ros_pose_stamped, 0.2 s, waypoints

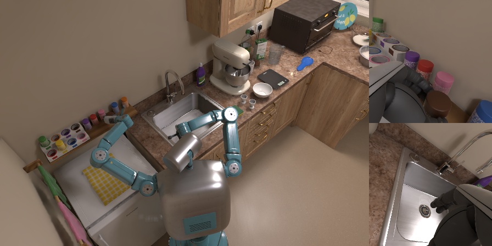R 410 3 1074, 0 0 -100, 100 0 0, 96, tips 15 -12 123, 21 106 124, 4 106 125. L 643 423 1138, 83 5 -55, 5 -100 0, 35, tips 15 -20 124, 21 -71 125, 4 -71 125. Base. Camera -638 98 2399, 65 -8 -75, -19 -98 -6
right_pose: {position: {x: 0.4096, y: 0.0026, z: 1.0736}, orientation: {x: -0.707, y: -0.707, z: 0.000, w: 0.000}}
right_gripper: {position: 0.0960}
right_thumb: {thumb_x: 0.0150, thumb_y: -0.0120, thumb_z: 0.1231}
right_index: {index_x: 0.0212, index_y: 0.1056, index_z: 0.1243}
right_middle: {middle_x: 0.0040, middle_y: 0.1063, middle_z: 0.1253}
left_pose: {position: {x: 0.6434, y: 0.4226, z: 1.1384}, orientation: {x: -0.880, y: -0.022, z: -0.475, w: 0.014}}
left_gripper: {position: 0.0353}
left_thumb: {thumb_x: 0.0152, thumb_y: -0.0204, thumb_z: 0.1240}
left_index: {index_x: 0.0209, index_y: -0.0705, index_z: 0.1251}
left_middle: {middle_x: 0.0042, middle_y: -0.0710, middle_z: 0.1251}
base: {forward: 0.0000, left: 0.0000, turn_left: 0.000}

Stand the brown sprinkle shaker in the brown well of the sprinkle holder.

left_pose: {position: {x: 0.6434, y: 0.4227, z: 1.1384}, orientation: {x: -0.880, y: -0.022, z: -0.475, w: 0.014}}
left_gripper: {position: 0.0204}
left_thumb: {thumb_x: 0.0162, thumb_y: -0.0336, thumb_z: 0.1213}
left_index: {index_x: 0.0209, index_y: -0.0615, index_z: 0.1231}
left_middle: {middle_x: 0.0044, middle_y: -0.0676, middle_z: 0.1240}
base: {forward: 0.0000, left: -0.0001, turn_left: 0.000}
